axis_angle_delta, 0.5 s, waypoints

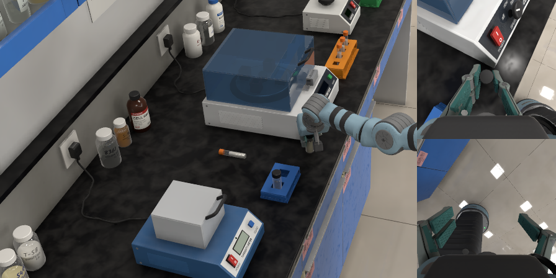R 552 -212 140, 0 0 -100, 0 -100 0, 120. L 631 380 55, 52 -16 -84, -29 -96 0, 24. Camera -807 1111 1329, 76 -22 -61, -37 -92 -12

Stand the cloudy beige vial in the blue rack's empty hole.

right position: 0.0 0.0 0.0
left position: -2.6 4.2 6.1; rotation: 0.01 0.00 1.00 23.1; gripper: 1.8
